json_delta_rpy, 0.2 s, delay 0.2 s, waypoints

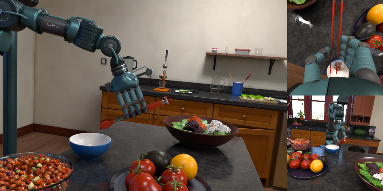R 242 608 177, 10 40 -91, 96 -27 -1, 22, tips 0 -21 144, 35 20 145, 12 19 146, -12 18 146, -35 17 146. Camera 1119 256 371, -91 39 -14, 39 92 8

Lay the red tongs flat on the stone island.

{"arm": {"position": {"x": -51.0, "y": 17.6, "z": -30.6}, "rotation": {"roll": -9.9, "pitch": 2.5, "yaw": -13.9}, "grip": 0.06, "thumb": {"thumb_x": 0.0, "thumb_y": 3.0, "thumb_z": -1.0}, "index": {"index_x": 0.0, "index_y": -1.0, "index_z": 0.2}, "middle": {"middle_x": 0.0, "middle_y": -2.5, "middle_z": -0.8}, "ring": {"ring_x": 0.0, "ring_y": -1.2, "ring_z": -0.9}, "little": {"little_x": 0.0, "little_y": -0.9, "little_z": 0.3}}}
